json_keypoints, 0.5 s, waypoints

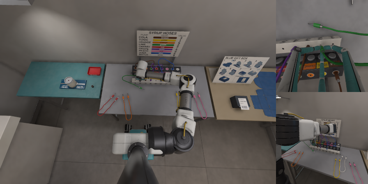R 620 -24 86, 15 4 -99, 58 80 12, 11, tips 0 -12 199, 11 6 199, -10 6 199. Base. Head 0 68. Camera 34 -6 1168, 37 0 -93, 0 -100 0
{"arm": {"points": [602.0, -29.3, 204.8, 611.1, -36.8, 84.4, 629.3, -11.8, 88.2], "thumb": [0.0, -12.0, 198.8], "index": [10.7, 6.0, 199.1], "middle": [-10.2, 5.8, 199.1]}, "base": [0.0, 0.0, 0.000], "head": [0.001, 1.186]}

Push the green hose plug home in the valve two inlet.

{"arm": {"points": [603.1, -38.2, 204.2, 614.3, -34.5, 84.4, 626.0, -18.7, 87.7], "thumb": [0.0, -4.0, 195.8], "index": [-1.3, -0.1, 194.1], "middle": [1.9, -1.2, 194.1]}, "base": [-0.2, 0.0, 0.000]}
